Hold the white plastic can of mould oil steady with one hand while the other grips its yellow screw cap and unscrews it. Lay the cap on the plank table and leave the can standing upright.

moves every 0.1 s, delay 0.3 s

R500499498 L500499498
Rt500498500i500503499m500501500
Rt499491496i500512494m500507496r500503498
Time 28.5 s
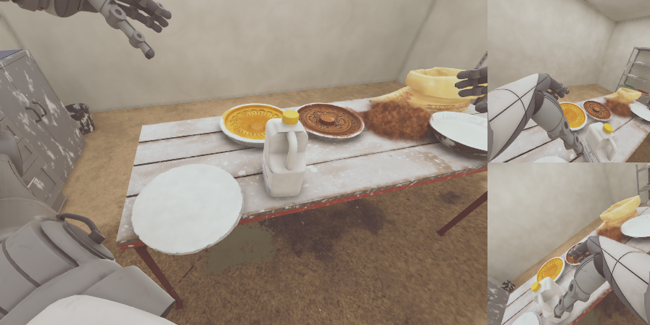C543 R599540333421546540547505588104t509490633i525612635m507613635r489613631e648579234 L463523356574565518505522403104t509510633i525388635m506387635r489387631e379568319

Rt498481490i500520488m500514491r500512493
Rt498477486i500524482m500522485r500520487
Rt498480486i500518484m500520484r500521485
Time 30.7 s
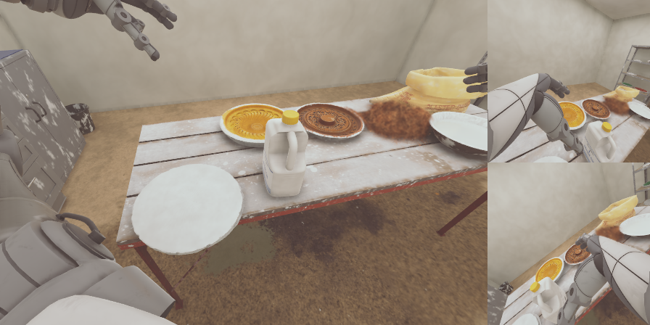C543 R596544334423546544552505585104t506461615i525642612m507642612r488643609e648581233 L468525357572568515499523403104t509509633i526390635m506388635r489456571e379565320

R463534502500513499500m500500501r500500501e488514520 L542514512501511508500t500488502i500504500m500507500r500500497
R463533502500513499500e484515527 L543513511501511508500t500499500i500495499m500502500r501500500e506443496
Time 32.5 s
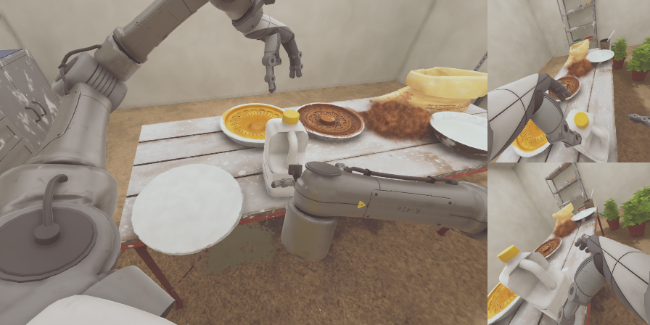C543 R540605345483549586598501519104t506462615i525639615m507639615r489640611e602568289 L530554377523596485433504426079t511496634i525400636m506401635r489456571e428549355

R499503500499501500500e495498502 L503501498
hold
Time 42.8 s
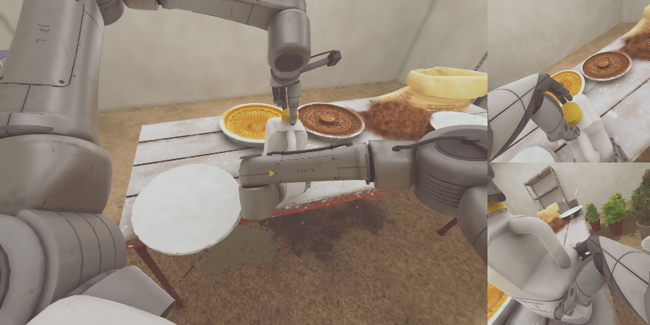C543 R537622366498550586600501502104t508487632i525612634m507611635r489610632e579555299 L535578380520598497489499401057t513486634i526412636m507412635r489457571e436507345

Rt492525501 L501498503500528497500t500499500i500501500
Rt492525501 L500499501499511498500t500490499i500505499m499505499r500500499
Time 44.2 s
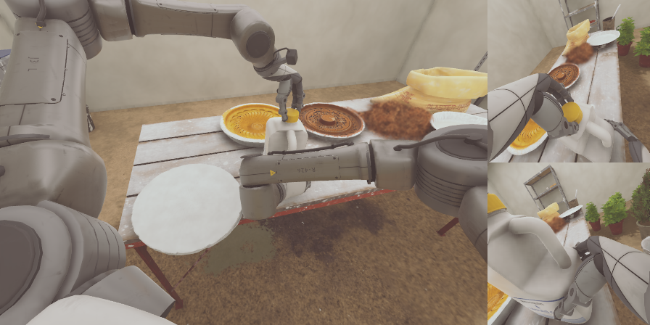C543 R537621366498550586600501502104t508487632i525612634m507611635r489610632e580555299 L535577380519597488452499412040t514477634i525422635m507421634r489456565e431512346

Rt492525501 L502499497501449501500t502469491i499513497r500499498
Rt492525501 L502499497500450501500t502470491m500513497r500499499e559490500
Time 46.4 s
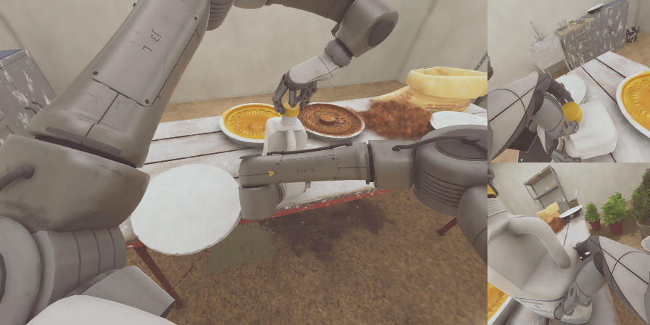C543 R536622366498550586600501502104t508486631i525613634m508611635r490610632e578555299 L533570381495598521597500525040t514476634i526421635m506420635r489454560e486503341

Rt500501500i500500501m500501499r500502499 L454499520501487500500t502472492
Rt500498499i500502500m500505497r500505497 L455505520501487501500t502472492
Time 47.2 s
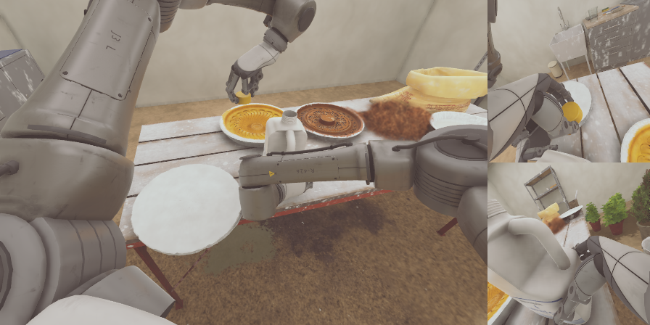C543 R536621366498550587600501502104t507479627i525622631m507623630r489623625e579555299 L497573397488598517581500559040t514476634i526421635m506420635r489454560e463508349

R501492479497500500500t499489491i500509492m500510491r500508493e497479500 L484545506501487500500t501472492
R501489474496500500500t499485489i500509491m500509492r500508493e497473499 L489546504500488500500t501472492
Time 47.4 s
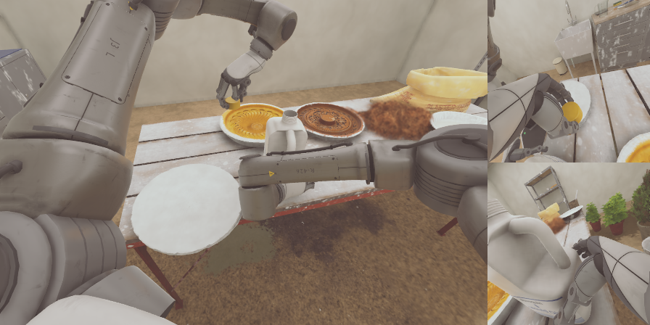C543 R536621365498550586600500502104t507474626i525630623m507629624r489629621e579553299 L490581400485598516574500567040t514476634i526421635m506420635r489454560e461513351

R501485469495500500500i500506494r500505495e499475498 L493548502500488500500t501472492
R501482465494501500500r500504496e499474497 L496549501501488500500t501472492
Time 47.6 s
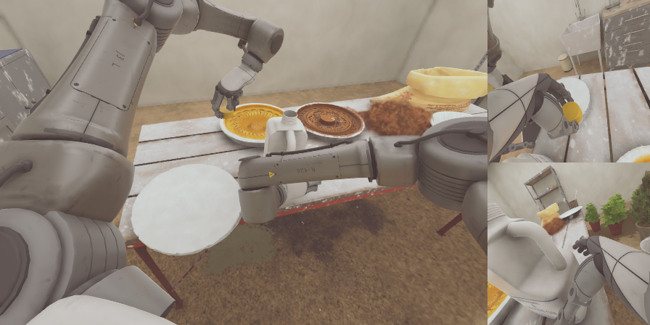C543 R536620361498552585600500502104t507477626i525634619m507636619r489636615e578548298 L486591402484598515567500574040t514476634i526421635m506420635r489454560e460520354

R501478465494501500500e499467495 L498549500501489499500t501472492
R501475465493500499500t500499499e500469494 L498549499500492499500t501472492m500514496
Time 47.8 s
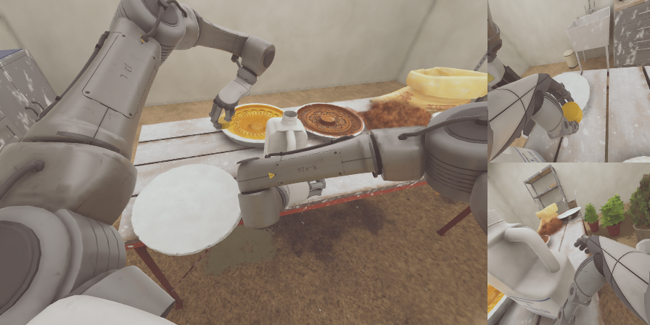C543 R537618355498554584600500503104t506465620i525640613m507641613r489640611e578542298 L484602403482598513560501580040t514476634i526421635m506420635r489454560e460527356

R500473466493500499500e499465492 L499549499500496500500t501472492
R500475472494501500500e498468492 L500542498501498500500t501472492
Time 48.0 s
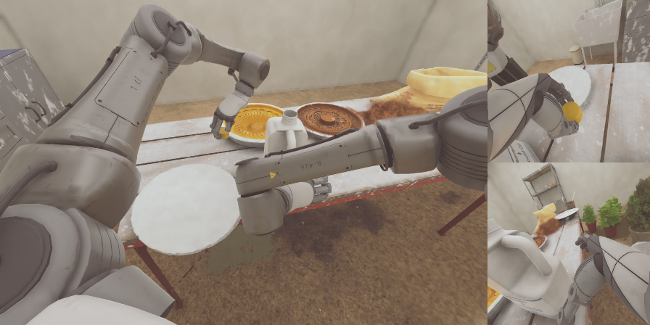C543 R537614347498558581600501502104t506461615i525642611m507643612r488643609e578535297 L483613404481597511552500585040t514476634i526421635m506420635r489454560e461535358

R500480479496500500500e498472492 L500532498t501472492
R500487488497500500500e498481494 L500521499t501472492
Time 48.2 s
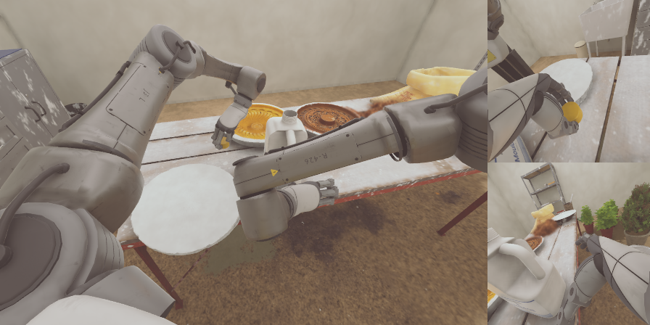C543 R537609340498562578600500502104t506461615i525642611m507643612r488643608e578527295 L482625404480598509547501588040t514476634i526421635m506420635r489454560e463543359

R500494495e499492497 L501515498t501472492
L501509498t501472492
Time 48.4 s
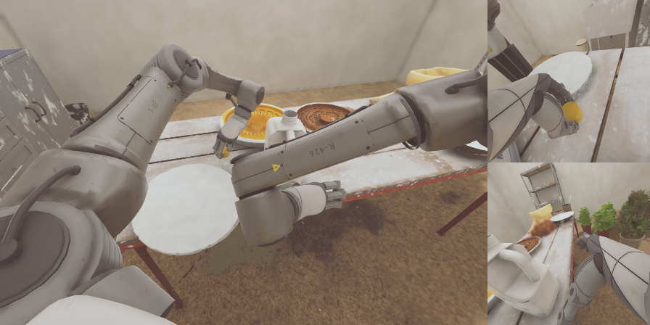C543 R537604334498565576600500502104t506461615i525642611m507643612r488643608e577521294 L482634404480597510546501589040t514476634i526421635m507420635r489454560e464548360

L500506498t501472492
L500503499t501472492
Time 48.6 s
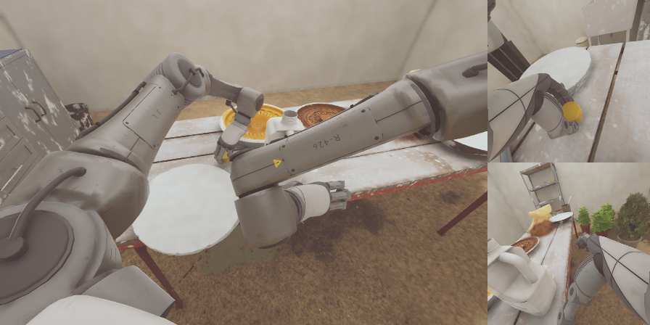C543 R537601332498566575600500502104t506461615i525642611m507643612r488643608e576519293 L482638404480597510546500589040t514476634i526421635m507420635r489454560e465551360

R500499499 Lt501472492
Lt501472492i498514497
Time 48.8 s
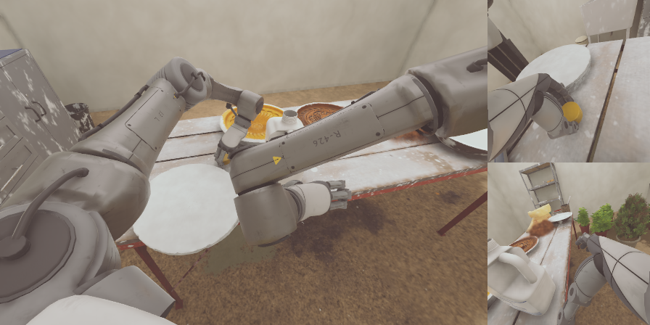C543 R537601333499567575600500502104t506461615i525642611m507643612r488643608e576518293 L482640404480597510546500589040t514476634i526421635m507420635r489454560e465552360

Lt501472492m500514496
Lt501473492m500513496
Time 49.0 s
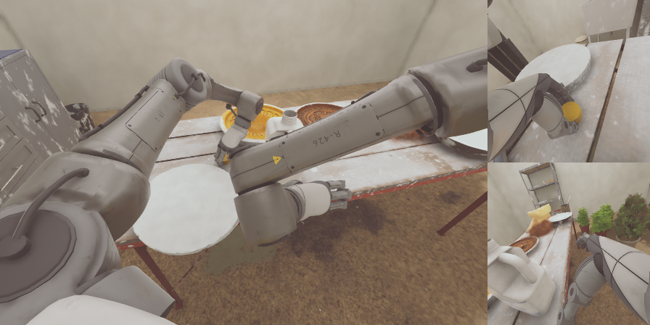C543 R537601333499566575600500502104t506461615i525642611m507643612r488643608e576519293 L482640404480597510546500589040t514476634i526421635m507420635r489454560e465552360

Lt500487498i499507499m500507499
Lt500501500i500500501m499500500
Li500499500
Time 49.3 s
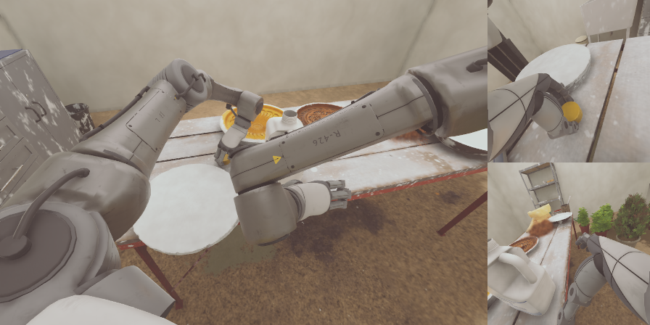C543 R537601333499567575600500502104t506461615i525642611m507643612r488643608e576519293 L482640404480598510546500589040t514477634i526421635m507420635r489454560e465552360

Lm500499500
Lt500500499i500499499
Lt500501500i500499500m500498501
Lt499505500i500495500m500495501r500501501
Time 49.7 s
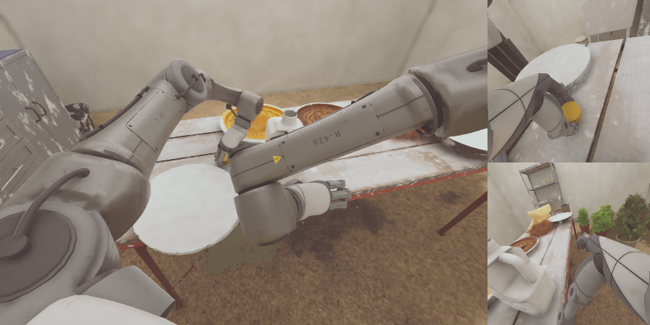C543 R537601333499567575600500502104t506461615i525642611m507643612r488643608e576519293 L482640404480598510546500589043t514478634i526420636m506419634r489454560e465552360

Lt499506500m500493501r500502505
Lt499504500i500498500m500492501r500501506
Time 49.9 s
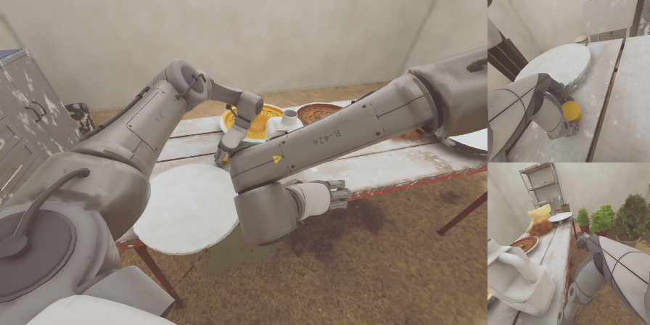C543 R537601333499567575600500502104t506461615i525642611m507643612r488643608e576518293 L482640404480598510546500589044t514479633i526419635m507418634r489454560e465552360

Lt500501500m500492502r500501506
L500494497t500503500i500497500m500488502r500501506
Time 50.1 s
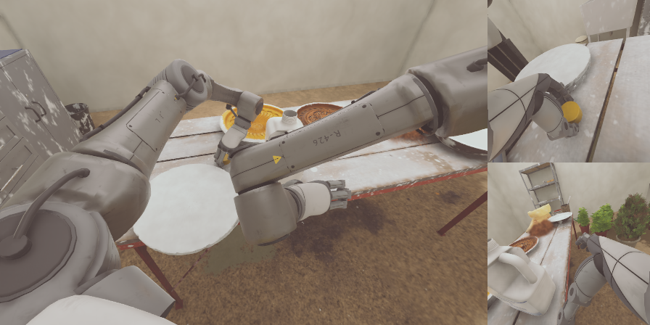C543 R537601333499567575600500502104t506461615i525642611m507643612r488643608e576518293 L482640404480598510546500589048t513481634i526417635m507418634r489454561e465552360

L499485497t500500501i500498500m500488502r500501505
L500474495502498502500t499503500i500496500
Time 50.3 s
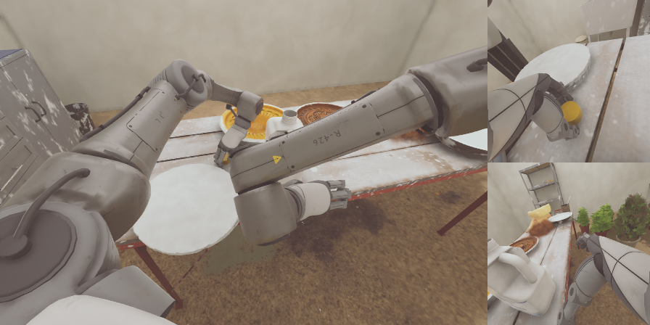C543 R537601333499567575600500502104t506461615i525642611m507643612r488643608e576518293 L482640404480598510546500589052t513484634i526415635m507416634r489455565e465552360

L500467492503495507500m500501500
L500463488504492511500t499505500i500495500m500501500
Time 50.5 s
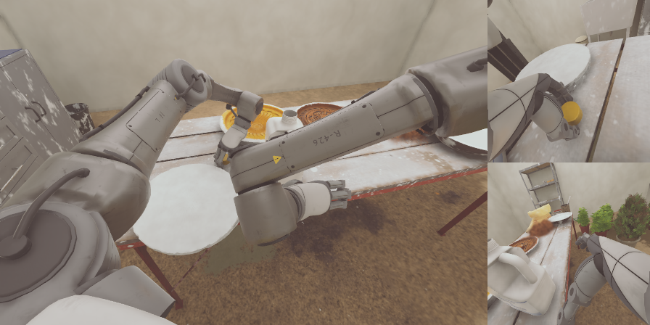C543 R537601333499567575600500502104t506461615i525642611m507643612r488643608e576518293 L482639404480598510546500589058t513485634i526414635m507408636r489456569e464550360

L500461483505490514500t500502500i500498500m500502500
L498462477505490515500t499504500i500496500m500498499
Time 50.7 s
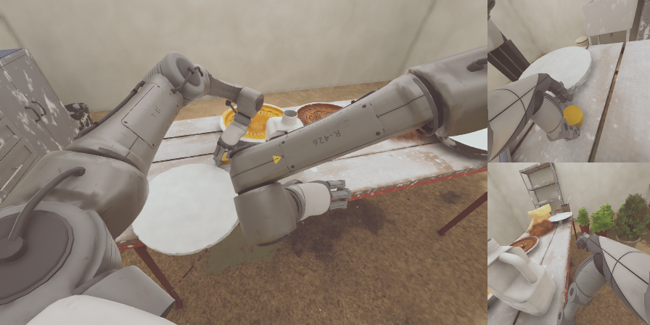C543 R537601333499567575600500502104t506461615i525642611m507643612r488643608e576518293 L482633403478597511544500590061t513486634i526412635m507405636r489456571e463545359

L497464472505489516500t499506500i500494500m500494500e504475495
L497470472504490514500t498509500i500491500m500491500
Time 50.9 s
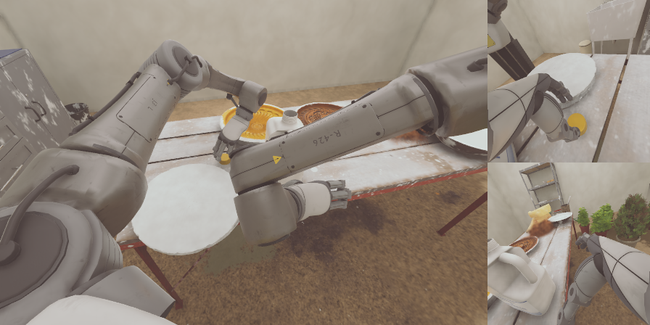C543 R537601333499567575600500502104t506461615i525642611m507643612r488643608e576518293 L482625400468594513538500592065t512489634i526410635m507406636r489456571e464539359

L497478475503493510500t499508500i500492500
L497488483501495506500m500498500
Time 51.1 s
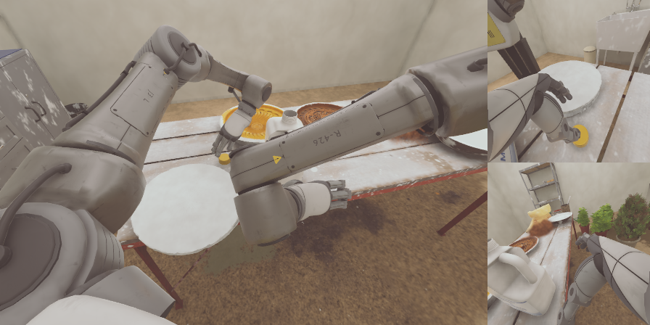C543 R537601333499567575600500502104t506461615i525642611m507643612r488643608e576518293 L481617395457589514531500595067t512490634i526408635m507405635r489456571e463532358

hold
L500499498500499501500
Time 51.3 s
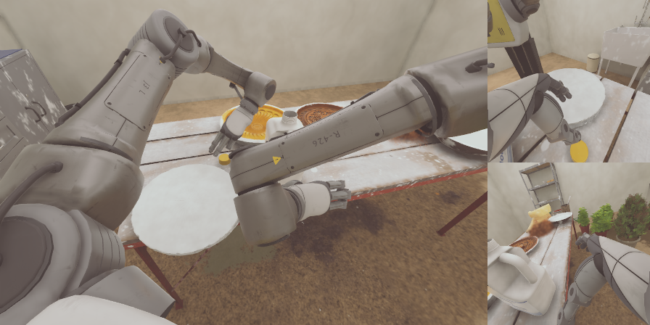C543 R537602333499567575600500502104t506461615i525642611m507643612r488643608e576519293 L480611390447584514525500597079t511496634i526402635m507399636r489456571e463528357

hold
hold
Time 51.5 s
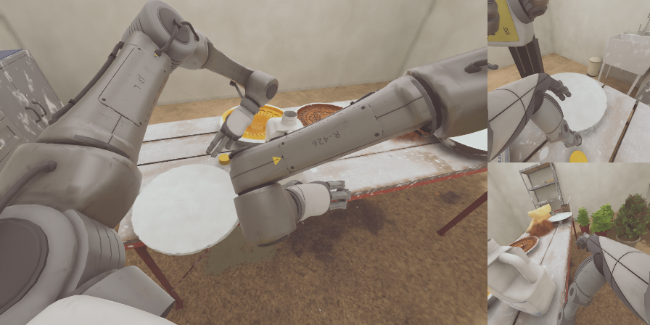C543 R537602333499567575600500502104t506461615i525642611m507643612r488643608e576519293 L479609387444582513522500598084t511499634i526399635m507398636r489456571e462528357

hold
hold
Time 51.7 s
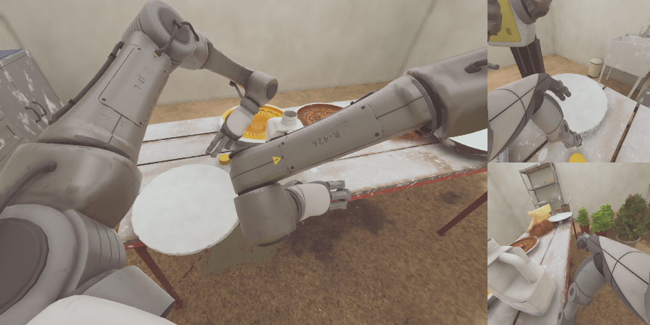C543 R537602333499567575600500502104t506461615i525642611m507643612r488643608e576519293 L479609387444582513522500598084t510499634i526399635m507398636r489456571e463528356

hold
hold
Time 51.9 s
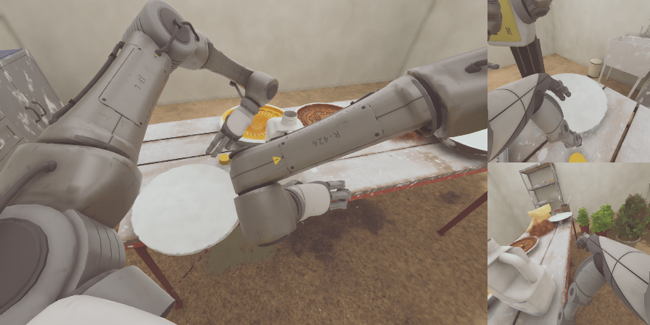C543 R537602333499567575600500502104t506461615i525642611m507643612r488643608e576519293 L479609387444582513521500598084t510499634i526399635m507398636r489456571e463528356

hold
hold
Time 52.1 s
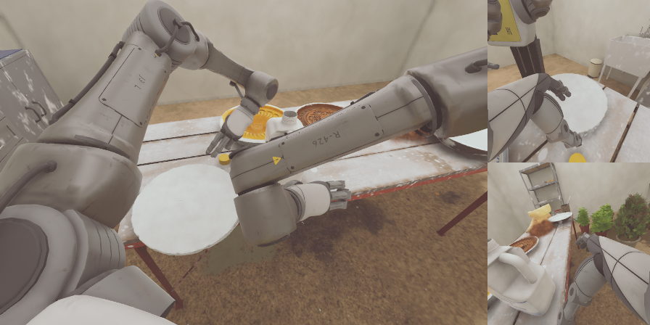C543 R537602333499567575600500502104t506461615i525642611m507643612r488643608e576519293 L479609387444582513521500598084t510499634i526399635m507398636r489456571e463528356

hold
hold
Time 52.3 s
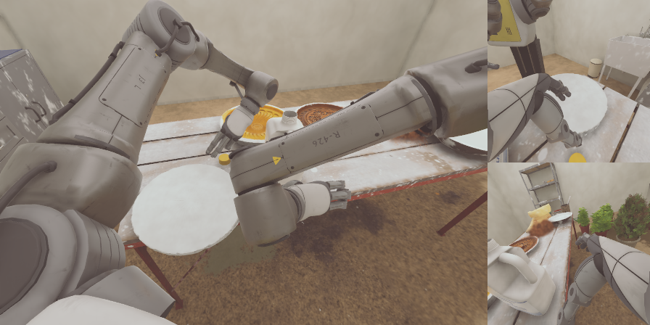C543 R537602333499567575600500502104t506461615i525642611m507643612r488643608e576519293 L479609387444582513521500598084t510499634i526399635m507398636r489456571e463528356

hold
hold
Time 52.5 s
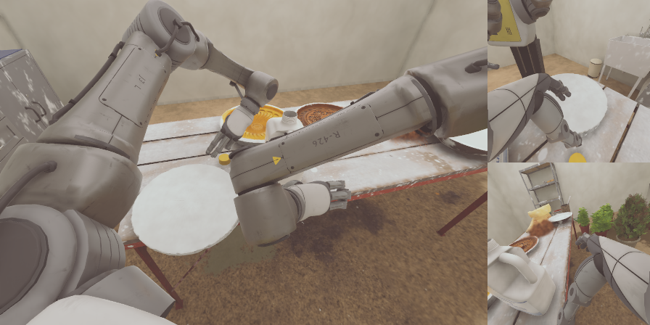C543 R537602333499567575600500502104t506461615i525642611m507643612r488643608e576519293 L479609387444582513521500598084t510499634i526399635m507398636r489456571e463528356

done
